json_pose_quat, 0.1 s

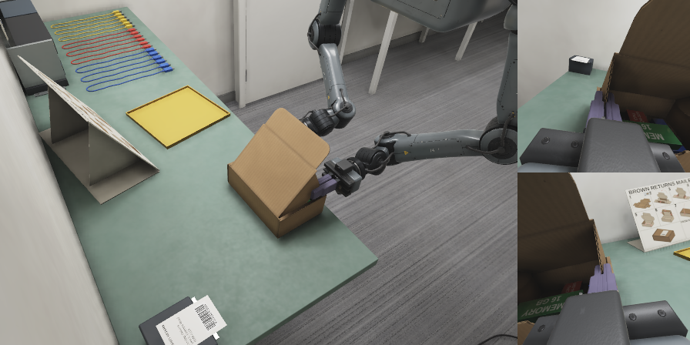R 409 -85 923, 100 1 1, 1 -100 -1, 2. L 406 127 925, 100 3 0, 3 -100 1, 6. Base. Camera 891 580 1622, -41 -59 -70, -84 54 3
{"right": {"position": [0.409, -0.085, 0.923], "rotation": [0.009, -0.703, -0.001, -0.711], "gripper": 0.002}, "left": {"position": [0.406, 0.127, 0.925], "rotation": [0.007, -0.707, -0.016, -0.707], "gripper": 0.006}, "base": [0.000, 0.000, 0.000]}

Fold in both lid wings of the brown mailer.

{"right": {"rotation": [0.005, -0.706, -0.001, -0.708], "gripper": 0.024}, "left": {"position": [0.405, 0.127, 0.923], "rotation": [0.007, -0.705, -0.017, -0.709], "gripper": 0.000}}
